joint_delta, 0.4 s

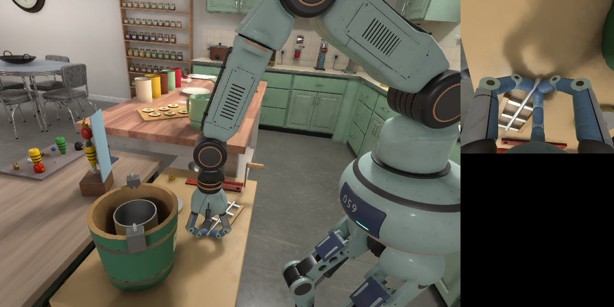R joints 10 47 106 5 18 30, 437 -82 700, 0 0 -100, 71 -70 0, 5, tips 0 -15 131, 8 5 130, -4 5 131. Torso joints 247. Base. Camera 546 390 1189, -28 -85 -45, -96 28 7

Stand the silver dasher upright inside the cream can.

R515441535545517444495t500505498i499499499m504495496
